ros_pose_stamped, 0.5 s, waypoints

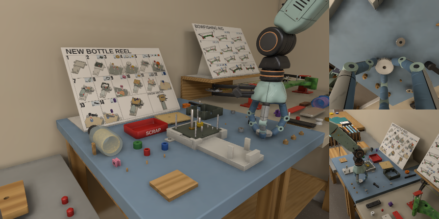R 447 -193 17, 1 0 -100, -5 -100 0, 37, tips 0 -26 147, 23 14 146, -23 13 146. Base. Camera 412 456 243, 48 -84 -26, -87 -50 -1
pose: {position: {x: 0.4472, y: -0.1933, z: 0.0172}, orientation: {x: 1.000, y: -0.027, z: 0.003, w: 0.000}}
gripper: {position: 0.0368}
thumb: {thumb_x: 0.0000, thumb_y: -0.0257, thumb_z: 0.1467}
index: {index_x: 0.0234, index_y: 0.0140, index_z: 0.1464}
middle: {middle_x: -0.0226, middle_y: 0.0132, middle_z: 0.1462}
base: {forward: 0.0000, left: 0.0000, turn_left: 0.000}

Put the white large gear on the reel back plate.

pose: {position: {x: 0.5028, y: -0.1595, z: 0.0778}, orientation: {x: 0.999, y: -0.052, z: 0.004, w: 0.000}}
gripper: {position: 0.0219}
thumb: {thumb_x: 0.0000, thumb_y: -0.0211, thumb_z: 0.1452}
index: {index_x: 0.0188, index_y: 0.0112, index_z: 0.1449}
middle: {middle_x: -0.0201, middle_y: 0.0120, middle_z: 0.1453}
